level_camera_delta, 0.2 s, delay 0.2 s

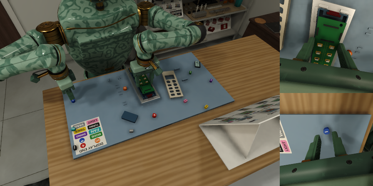R -294 604 478, 0 100 0, -57 0 82, 26. L 23 599 546, 1 100 0, -93 1 -36, 53. Base. Camera 1468, 0 78 63, 100 0 0

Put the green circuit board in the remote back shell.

R500500500 L500503500500500501490 B500500500
